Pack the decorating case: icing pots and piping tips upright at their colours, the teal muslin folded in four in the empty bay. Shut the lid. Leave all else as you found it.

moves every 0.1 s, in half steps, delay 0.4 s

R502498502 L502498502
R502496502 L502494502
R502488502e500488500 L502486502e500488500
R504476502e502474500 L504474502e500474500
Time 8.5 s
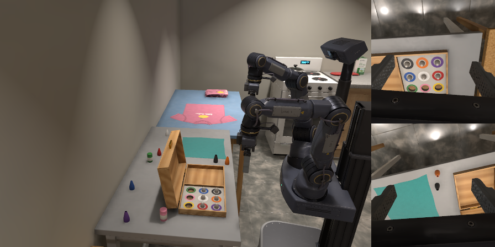C523 R584614575500600500474500403110e648586607 L560639483500600500474500403110e638587490

R504464502e502462502 L504464500e500462500
R504454502e498460500 L502454502e500458500
R502444502e494460496 L502446502e498456500
R502448500e494460496 L502446502e498458500
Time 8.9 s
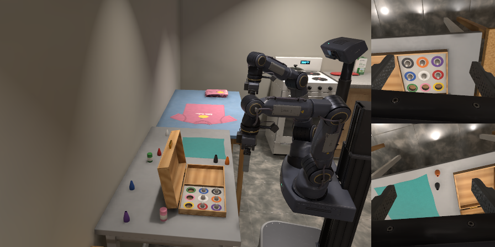C523 R584612575500600500474500403110e648585607 L560637483500600500474500403110e638586490

R502454502e498458498 L502452500e498458500
R502458502e500458500 L502458500e500458500
R504456502e500458500 L502456502e500458500
R504456502e500458500 L504454502e500458500
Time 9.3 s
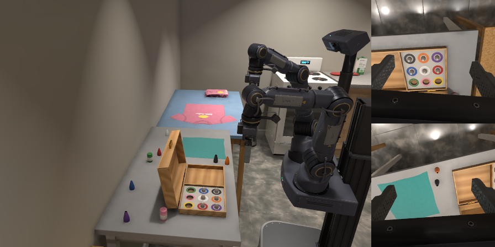C523 R584602575500600500474500403110e648577607 L560627483500600500474500403110e638578490

R504458502e500458500 L504458502e500458500
R502456502e500456500 L502456502e500456500
R502454502e498456498 L502454502e500456500
R502456502e498458498 L502454502e500458500
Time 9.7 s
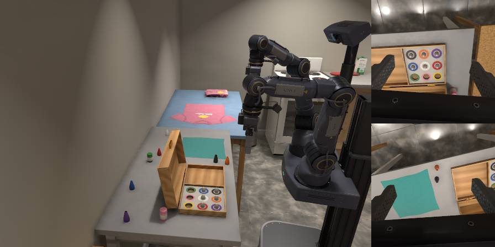C523 R584593575500600500474500403110e648568607 L560618483500600500474500403110e638568490

R504456502e500458500 L502456502e500458500
R504460502e502458502 L504460502e500458500
R504456502e500458500 L504456502e500458500
R502456502e498458500 L502456502e500458500
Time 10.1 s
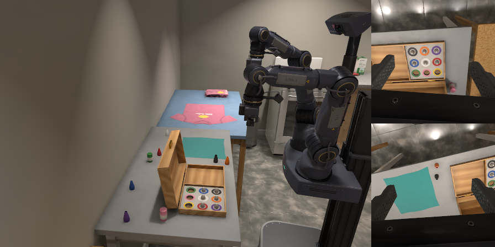C523 R584583575500600500474500403110e648559607 L560609483500600500474500403110e638559490

R502458502e500458500 L502456502e498458500
R502464502e502456502 L502462502e500458500
R504472502e506456504 L504470502e502460500
R504482502e504472504 L504482502e502474500
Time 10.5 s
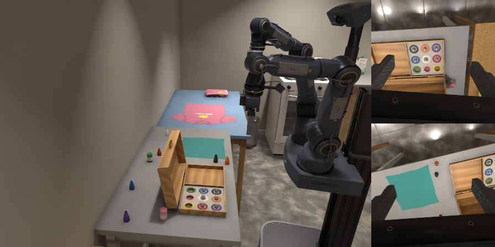C523 R584574575500600500474500403110e648550607 L560600483500600500474500403110e638550490

hold
hold
hold
B505502502
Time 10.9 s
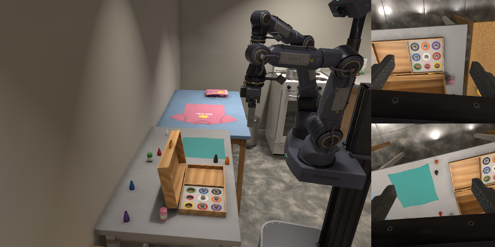C523 R584568575500600500474500403110e648541607 L560593483500600500474500403110e638541490

B516505505
B528510509
B539514513
B548518516
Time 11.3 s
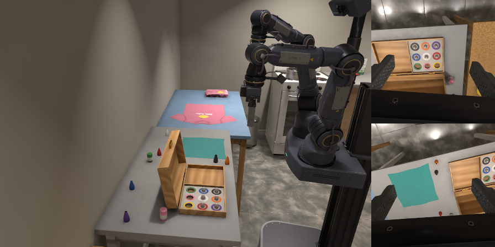C523 R584567575500600500474500403110e648540607 L560593483500600500474500403110e638540490

B554519518
B560522520
B561522521
B562523521
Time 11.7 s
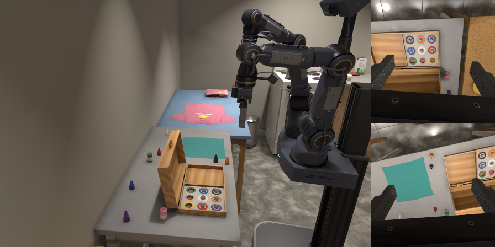C523 R570567571500600500477500403110e636540606 L549593478500600500477500403110e629540488

B557521520
B552519518
B543515515
B534512512
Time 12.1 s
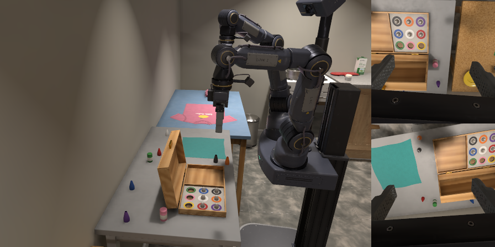C523 R543567562500600500483500401110e608540601 L527593468500600500483500401110e607540483

B523508508
B511504503
hold
hold
